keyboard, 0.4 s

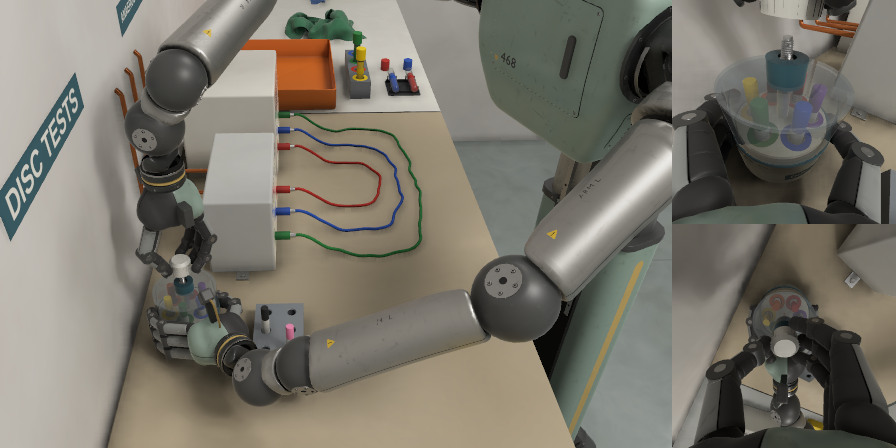R -231 641 723, 0 100 -1, 75 1 67, 27, tips 0 -22 145, 23 15 146, 0 22 147, -23 16 146. L -229 752 724, -59 25 77, 80 1 61, 94, tips 0 54 145, 23 -55 147, 0 -58 147, -23 -59 147. Base. Camera 790, 1 62 79, 100 -2 0

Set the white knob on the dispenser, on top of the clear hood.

R> f10 x15 thumb 0 2 -1 index 0 -1 0 middle 0 -2 0 L> x15
